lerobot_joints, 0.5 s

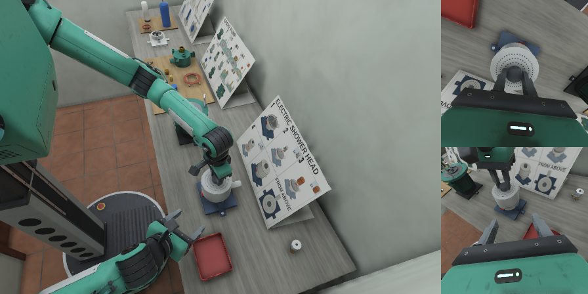R joints -28 28 11 126 63 -54 138, 419 -286 201, 62 54 -58, 66 -75 0, 76. L joints 48 -5 -68 70 -138 94 -100, 543 -135 145, 0 -1 -100, -27 96 -1, 33. Torso joints 845. Base. Camera 423 -547 915, 18 57 -81, 96 -26 3
{"right_j1.pos": -27.9, "right_j2.pos": 27.8, "right_j3.pos": 10.6, "right_j4.pos": 126.2, "right_j5.pos": 62.8, "right_j6.pos": -53.6, "right_j7.pos": 138.5, "right_grip.pos": 69, "left_j1.pos": 47.5, "left_j2.pos": -5.0, "left_j3.pos": -68.2, "left_j4.pos": 69.8, "left_j5.pos": -138.2, "left_j6.pos": 93.8, "left_j7.pos": -100.1, "left_grip.pos": 30, "t1.pos": 844.6, "forward.pos": 0.0, "left.pos": 0.0, "turn_left.pos": 0.0}

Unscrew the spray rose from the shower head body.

{"right_j1.pos": -27.9, "right_j2.pos": 27.9, "right_j3.pos": 10.6, "right_j4.pos": 126.3, "right_j5.pos": 62.7, "right_j6.pos": -53.7, "right_j7.pos": 138.7, "right_grip.pos": 69, "left_j1.pos": 47.0, "left_j2.pos": -5.3, "left_j3.pos": -67.0, "left_j4.pos": 69.6, "left_j5.pos": -138.9, "left_j6.pos": 94.7, "left_j7.pos": -36.9, "left_grip.pos": 0, "t1.pos": 843.5, "forward.pos": 0.0, "left.pos": 0.0, "turn_left.pos": 0.0}
